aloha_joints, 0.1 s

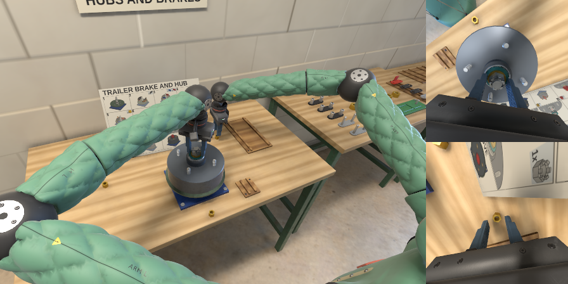R joints 111 12 -120 75 -62 72 -34, 904 49 48, 0 0 -100, 100 -5 0, 35. L joints 118 53 -105 116 107 -89 21, 678 239 176, 0 0 -100, 63 78 0, 42. Torso joints 495. Base. Camera 98 456 757, 68 -33 -66, -39 -92 6
[2.063, 0.924, -1.839, 2.017, 1.876, -1.561, 0.370, 0.38, 1.937, 0.201, -2.099, 1.302, -1.088, 1.257, -0.590, 0.32, 0.495, 0.000, 0.000, 0.000]

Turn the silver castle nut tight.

[2.089, 0.921, -1.871, 2.017, 1.886, -1.546, 0.852, 0.38, 1.936, 0.201, -2.100, 1.302, -1.089, 1.257, -0.590, 0.32, 0.496, 0.000, 0.000, 0.000]
